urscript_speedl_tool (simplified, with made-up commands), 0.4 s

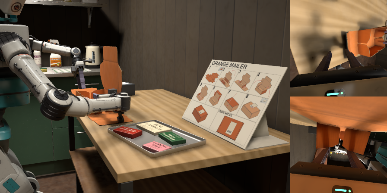R -204 259 1378, -44 4 90, -90 1 -44, 71. L -383 296 1750, 25 84 -49, 37 -55 -75, 59. Base. Camera 1169, 0 19 98, 100 0 0

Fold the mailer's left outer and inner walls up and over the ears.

right: speedl(in_tool([0.000, 0.000, 0.000, 0.00, 0.00, 0.00]), a=5)
right: rq_move(114)
left: speedl(in_tool([0.001, 0.079, -0.010, -0.72, 0.00, 0.01]), a=5)
left: rq_move(65)
set_base([0.000, 0.000, 0.000])
